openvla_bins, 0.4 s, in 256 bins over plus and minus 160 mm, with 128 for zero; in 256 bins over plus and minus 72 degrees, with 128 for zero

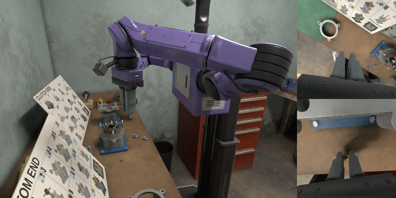R -116 106 1183, 1 94 34, -37 -31 88, 16. L -61 28 559, 1 94 34, -63 -26 74, 13. Base. Camera 534, -1 -94 -34

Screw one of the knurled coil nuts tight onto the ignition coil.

126 80 101 128 119 125 1 128 128 128 128 128 128 35 128 128 128
